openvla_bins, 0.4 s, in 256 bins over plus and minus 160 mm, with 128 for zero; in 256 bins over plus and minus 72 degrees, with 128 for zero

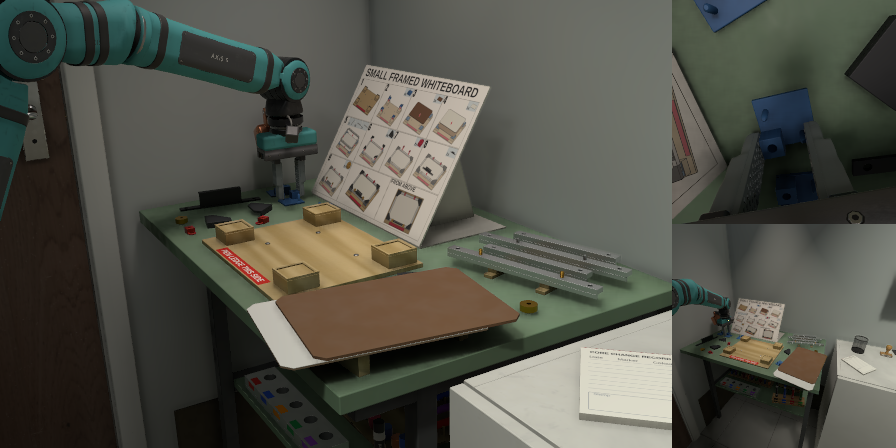R -92 -66 1595, 4 95 31, -91 17 -38, 32. Base. Camera 1258, -5 -95 -32

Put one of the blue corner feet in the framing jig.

129 110 116 128 127 127 3 128 128 128
